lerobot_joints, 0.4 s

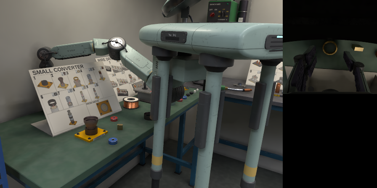R joints -17 121 -120 64 -49 81 -136, 673 448 67, 0 0 -100, 42 -91 0, 65. Torso joints 613. Base. Camera -555 638 449, 81 -51 -28, -52 -85 3
{"j1.pos": -16.9, "j2.pos": 121.4, "j3.pos": -119.6, "j4.pos": 64.0, "j5.pos": -48.7, "j6.pos": 81.3, "j7.pos": -135.7, "grip.pos": 54, "t1.pos": 613.2, "forward.pos": 0.0, "left.pos": 0.0, "turn_left.pos": 0.0}

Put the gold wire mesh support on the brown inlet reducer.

{"j1.pos": -17.0, "j2.pos": 121.6, "j3.pos": -120.8, "j4.pos": 64.8, "j5.pos": -48.0, "j6.pos": 80.1, "j7.pos": -135.7, "grip.pos": 54, "t1.pos": 612.8, "forward.pos": 0.0, "left.pos": -0.1, "turn_left.pos": 0.0}
